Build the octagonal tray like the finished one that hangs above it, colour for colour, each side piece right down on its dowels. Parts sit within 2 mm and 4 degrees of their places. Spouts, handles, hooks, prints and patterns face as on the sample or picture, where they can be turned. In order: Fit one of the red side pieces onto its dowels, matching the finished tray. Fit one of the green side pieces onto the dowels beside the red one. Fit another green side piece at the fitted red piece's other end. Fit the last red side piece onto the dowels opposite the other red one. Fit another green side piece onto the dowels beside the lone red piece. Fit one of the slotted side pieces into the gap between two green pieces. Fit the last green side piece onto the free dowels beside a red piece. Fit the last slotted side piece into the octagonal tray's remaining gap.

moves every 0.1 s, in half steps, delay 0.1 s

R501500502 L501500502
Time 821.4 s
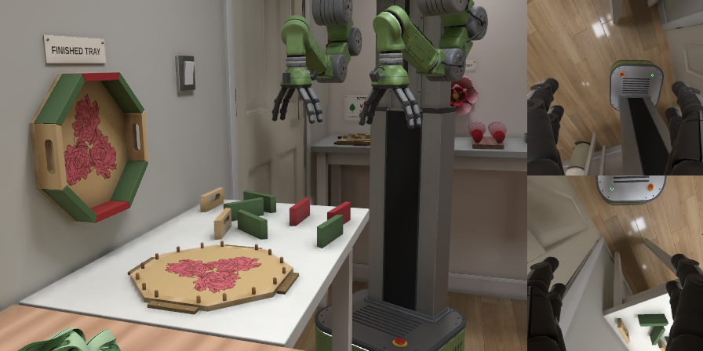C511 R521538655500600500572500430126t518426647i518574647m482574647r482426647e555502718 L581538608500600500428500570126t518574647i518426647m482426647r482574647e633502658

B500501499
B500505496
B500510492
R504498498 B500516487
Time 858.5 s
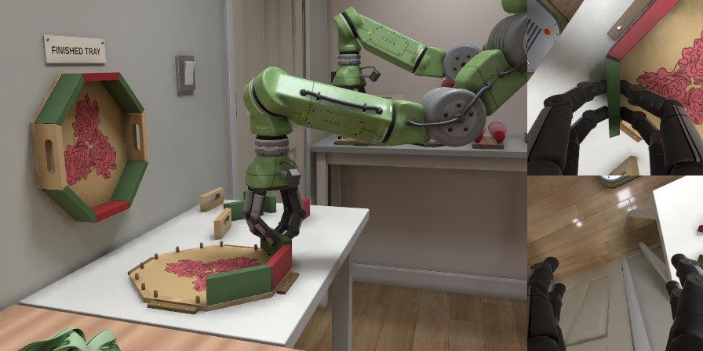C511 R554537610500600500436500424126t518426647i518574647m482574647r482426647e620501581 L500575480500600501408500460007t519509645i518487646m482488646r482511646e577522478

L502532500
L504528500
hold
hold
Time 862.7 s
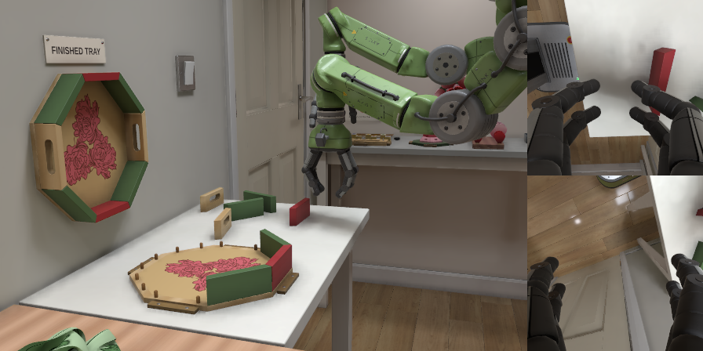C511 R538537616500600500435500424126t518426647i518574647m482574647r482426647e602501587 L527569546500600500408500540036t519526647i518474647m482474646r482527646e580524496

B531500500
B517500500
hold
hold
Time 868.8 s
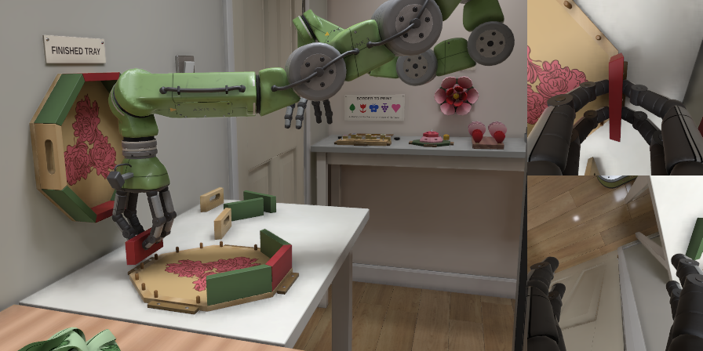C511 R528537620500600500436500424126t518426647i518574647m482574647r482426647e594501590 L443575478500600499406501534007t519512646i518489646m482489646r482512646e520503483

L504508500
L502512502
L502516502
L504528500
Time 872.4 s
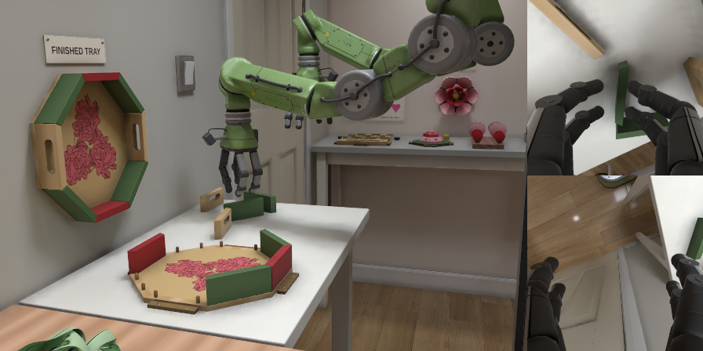C511 R528537620500600500436500424126t518426647i518574647m482574647r482426647e594501590 L483570556500600499447500585027t519521646i518479646m482479646r482521647e547514513

L508510512
hold
L502498498500500500500
L502498498
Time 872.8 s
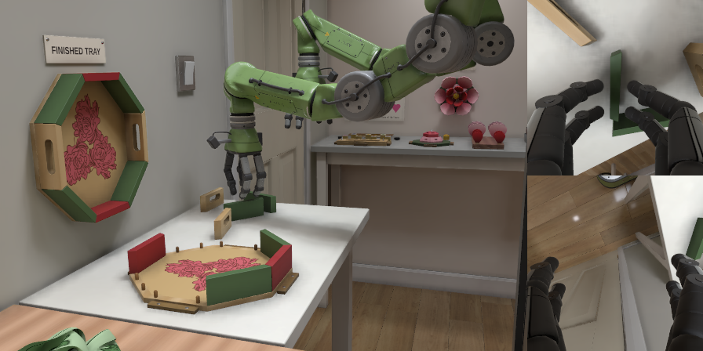C511 R528537620500600500436500424126t518426647i518574647m482574647r482426647e594501590 L484571558500600500448500586027t519521646i518479646m482479646r482521647e547515513

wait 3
L500500498
L500500496
hold
hold
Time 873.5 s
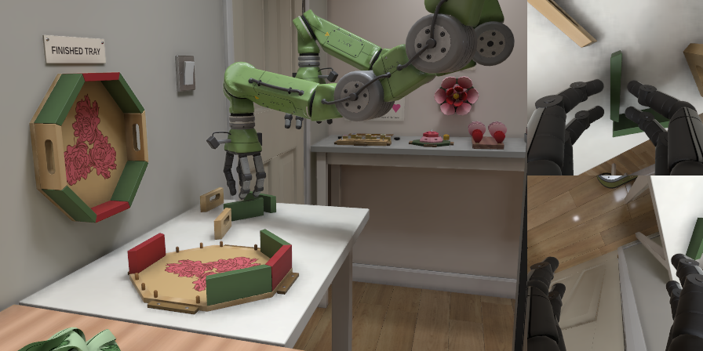C511 R528537620500600500436500424126t518426647i518574647m482574647r482426647e594501590 L484571557500600500448500586027t519521646i518479646m482479646r482521647e547515513

hold
L502504500t500496501i500505500m500505500r500495500
L502514500
L502530500t500496500i500505500r500495500
L502540500t500494500i500505500m500505500r500495500
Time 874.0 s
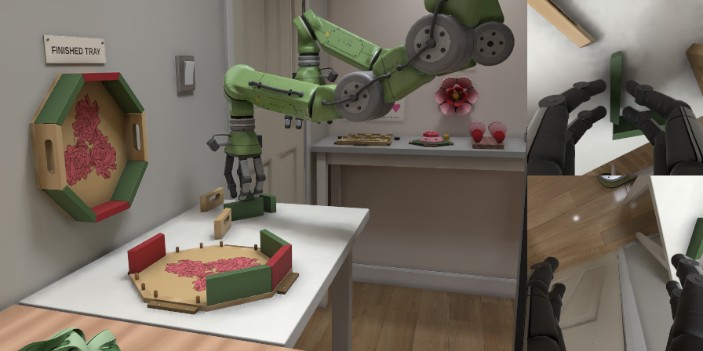C511 R528537620500600500436500424126t518426647i518574647m482574647r482426647e594501590 L484574558500600500448500586018t519517647i518483646m482483646r482517647e547515513

L502534498i500505500m500505500r500495500
L502522498t500495500i500505500m500505500r500495500
Lt500499500i500501500m500501500r500499500
L502504498t500486494i500519491m500519491r500481491
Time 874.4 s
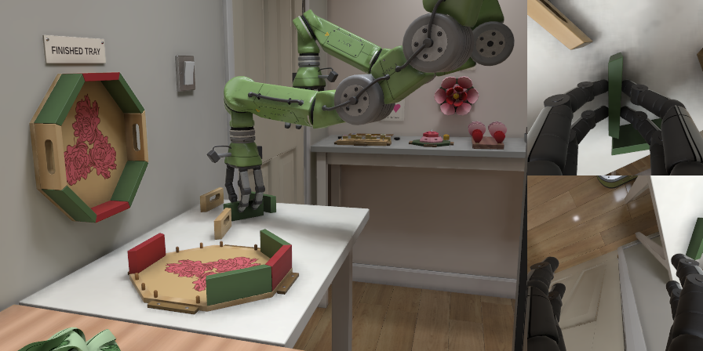C511 R528537620500600500436500424126t518426647i518574647m482574647r482426647e594501590 L484579558500600500448500586011t519513647i518486647m482486647r482513647e547516513

L502496498t500474485i500536477m500536478r500464477
L500484498t500466477i500546465m500546465r500454464
L498460492r500455466
L494442480m500544466r500456466
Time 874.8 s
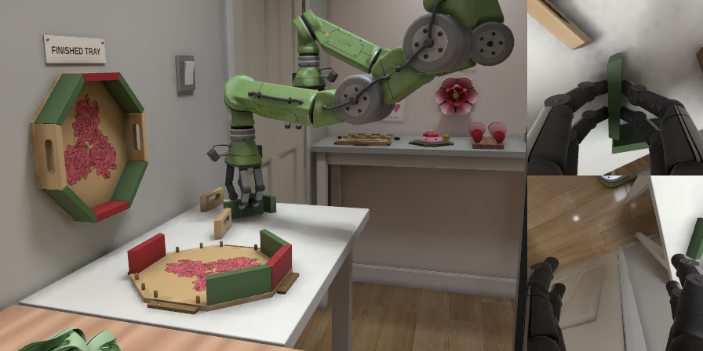C511 R528538620500600500436500424126t518426647i518574647m482574647r482426647e594501590 L484576557500600500448500586007t519510646i518487646m482488646r482511646e547516513

L483436456500502500500t500469479m500544467
L472442433500504500500
L462458411500504500500
L456478399500504498500
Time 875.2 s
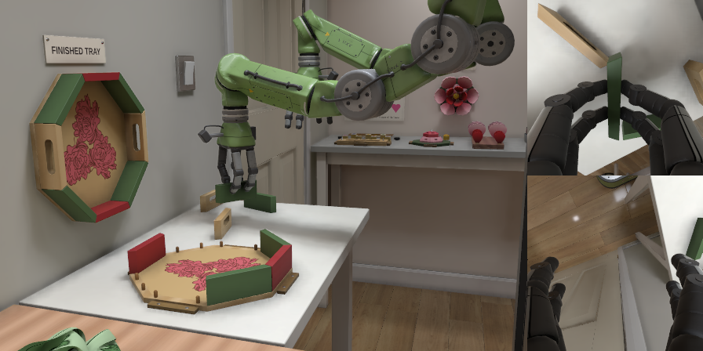C511 R528537620500600500436500424126t518426647i518574647m482574647r482426647e594501590 L478565545499600500450499587007t519510645i518487646m482488646r482511646e546513508

L454494393498506498500
L451496391498506500500
L451498391498506500500
L454502393500504500500
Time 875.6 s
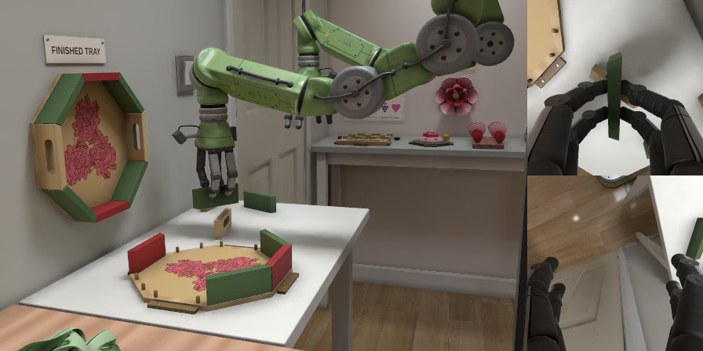C511 R528537620500600500436500424126t518426647i518574647m482574647r482426647e594501590 L467564520501600500454500589007t519510645i518487646m482488646r482511646e541512500

L456514397500504502500
L460524403498506502500
L468532423
L477532445
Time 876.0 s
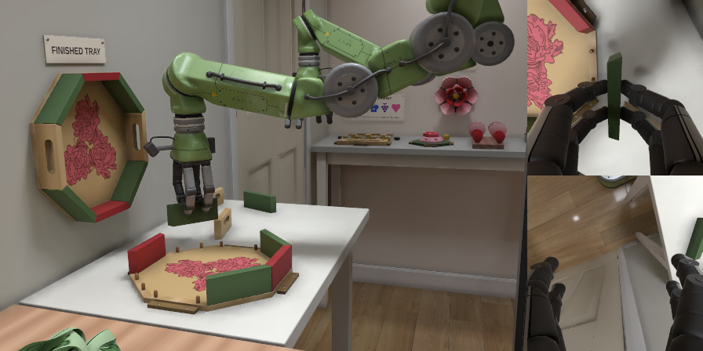C511 R528537620500600500436500424126t518426647i518574647m482574647r482426647e594501590 L459569503501600500457500590007t519510645i518487646m482488646r482511646e536511493

L489522472
L498508490
L502500498
hold
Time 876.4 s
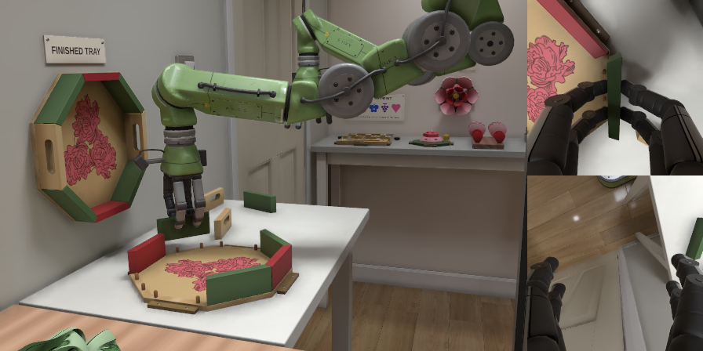C511 R528537620500600500436500424126t518426647i518574647m482574647r482426647e594501590 L457572499500600500457500590007t519510645i518487646m482488646r482511645e534511492

R502498500
L502498500500502500500
hold
hold
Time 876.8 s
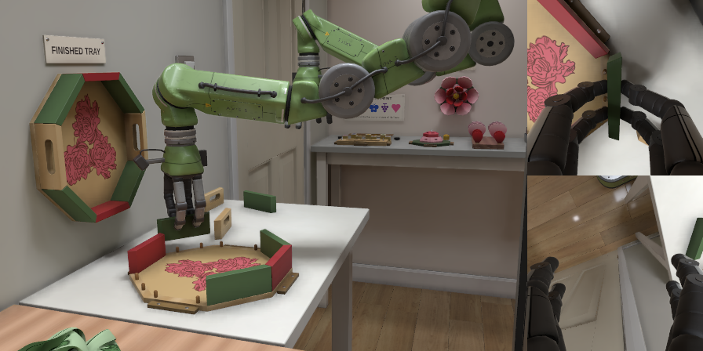C511 R528537620500600500436500424126t518426647i518574647m482574647r482426647e594501590 L457572499500600500457500590007t519510645i518487646m482488646r482511645e534511492

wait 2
L504498502
hold
L502496502
hold
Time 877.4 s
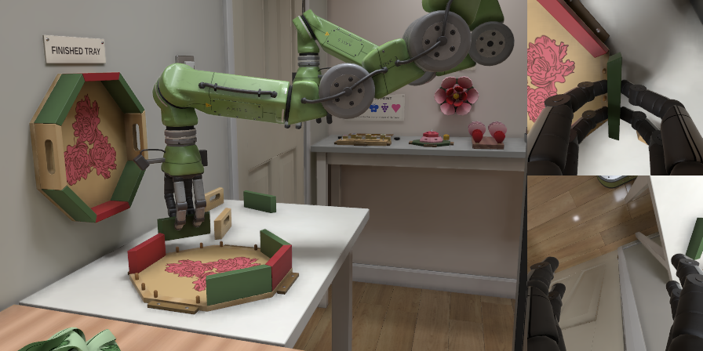C511 R528537620500600500436500424126t518426647i518574647m482574647r482426647e594501590 L458572499500600500457500590007t519510645i518487646m482488646r482511646e534511492

hold
hold
L506502496
L508504490
L510506488
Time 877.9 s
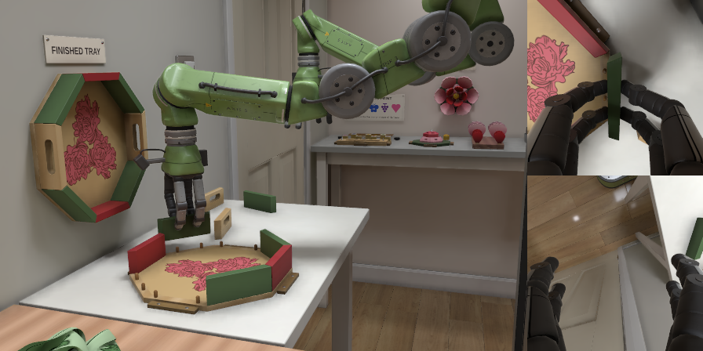C511 R528537620500600500436500424126t518426647i518574647m482574647r482426647e594501590 L458572498500600500457500590007t519510645i518487646m482488646r482511645e535511491

L508506486502502500500
L508508486
L508508488
L506508494
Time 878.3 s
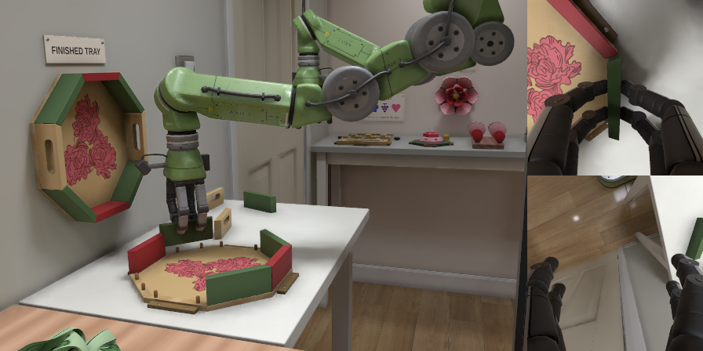C511 R528537620500600500436500424126t518426647i518574647m482574647r482426647e594501590 L459574496501600501458500591007t519510645i518487646m482488646r482511645e536512490

L504508498
L502512500
L502518502
L502526500
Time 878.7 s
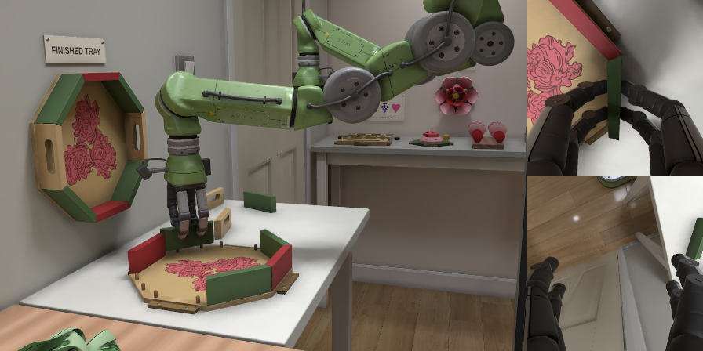C511 R528537620500600500436500424126t518426647i518574647m482574647r482426647e594501590 L459576495500600501458500591007t519510645i518487645m482488645r482511645e536513490

L502532500500500498500t499470480m500545466r500457467
L502528500
Lt500469479i500545467m500544467
hold
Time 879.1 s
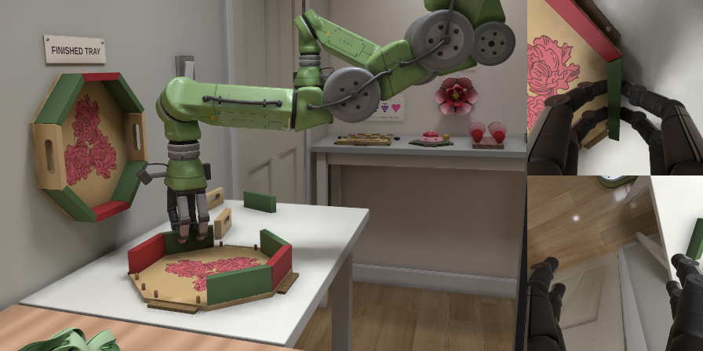C511 R528537620500600500436500424126t518426647i518574647m482574647r482426647e594501590 L459578496500600500458500591007t518510645i518487645m482488645r482511645e535513490

hold
L504516498t500476486i500536478m500536478r500465478
L504510498t500491496i500514494m500514494r500486494
L504506498t500501500i500500501m500500501r500500501
L504504500t500501500i500499500m500499500r500501500
